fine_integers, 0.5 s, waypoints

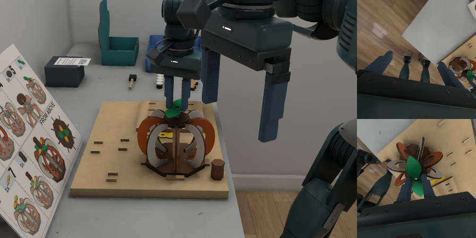R 383 -277 173, 0 -1 -100, 64 -77 1, 24. L 512 94 338, 0 0 -100, 0 -100 0, 110. Base. Camera 820 475 563, -45 -77 -44, -87 50 2
38303,-27651,17287,29435,10739,-29,2438,51175,9359,33843,31415,1,1,11000,0,0,0

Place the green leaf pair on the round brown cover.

38301,-27617,15571,29528,10833,67,0,51099,9339,33891,31418,6,18,11000,9,10,2
